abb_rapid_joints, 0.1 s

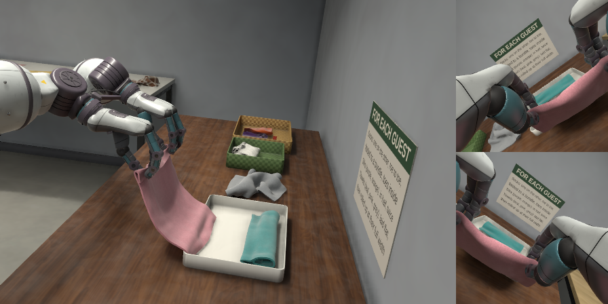R joints 139 30 -99 94 46 -65 75, 933 -15 1011, 35 -1 -94, 94 5 35, 1, tips 22 47 152, 29 69 155, 6 68 154. L joints 116 42 -67 97 42 -68 49, 938 162 1009, 34 -1 -94, -94 9 -34, 2, tips 22 -48 152, 30 -71 155, 6 -69 155. Torso joints 296. Base. Camera 1219 -923 1402, -10 94 -33, 99 14 9
T_ROB_R: MoveAbsJ [138.9,29.7,-99.2,94.3,46.3,-64.9,75.1], vmax, fine, tool0;
T_ROB_R: g_MoveTo 1.2;
T_ROB_R: Set_thumb [21.8,47.3,152.0];
T_ROB_R: Set_index [29.5,69.4,154.6];
T_ROB_R: Set_middle [5.7,68.5,153.8];
T_ROB_L: MoveAbsJ [115.8,42.2,-67.1,96.9,42.4,-68.1,48.8], vmax, fine, tool0;
T_ROB_L: g_MoveTo 1.9;
T_ROB_L: Set_thumb [22.4,-47.8,152.2];
T_ROB_L: Set_index [29.7,-70.9,154.8];
T_ROB_L: Set_middle [5.7,-69.3,154.8];
Set_torso [295.8];
Set_base [0.0,0.0,0.0];

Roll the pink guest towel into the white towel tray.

T_ROB_R: MoveAbsJ [139.0,30.6,-101.1,97.9,45.0,-65.6,78.4], vmax, fine, tool0;
T_ROB_R: g_MoveTo 0.0;
T_ROB_R: Set_thumb [22.2,56.3,149.0];
T_ROB_R: Set_index [29.2,60.5,151.5];
T_ROB_R: Set_middle [6.0,66.4,152.6];
T_ROB_L: MoveAbsJ [114.2,44.1,-67.5,100.6,41.3,-68.4,51.0], vmax, fine, tool0;
T_ROB_L: g_MoveTo 0.0;
T_ROB_L: Set_thumb [22.5,-57.3,149.3];
T_ROB_L: Set_index [29.3,-61.6,151.6];
T_ROB_L: Set_middle [5.7,-64.5,152.7];
Set_torso [296.7];
Set_base [0.2,0.0,0.0];
